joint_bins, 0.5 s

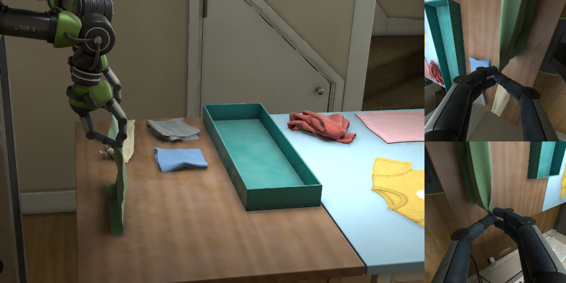R joints -5 -50 130 1 -94 4, 182 -215 220, 44 0 -90, 90 0 44, 0, tips 0 -8 146, 12 5 147, -12 4 146. L joints -72 -25 119 13 -98 74, 182 11 219, 44 0 -90, -90 -1 -44, 0, tips 0 7 145, 12 -5 147, -12 -5 146. Torso joints 835. Base. Camera 127 -1543 788, 18 90 -39, 98 -18 4

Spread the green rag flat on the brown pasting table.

131 153 104 127 117 125 0 128 128 128 128 128 128 128 128 128 157 137 106 134 129 98 1 128 128 128 128 128 128 128 128 128 128 128 128 128
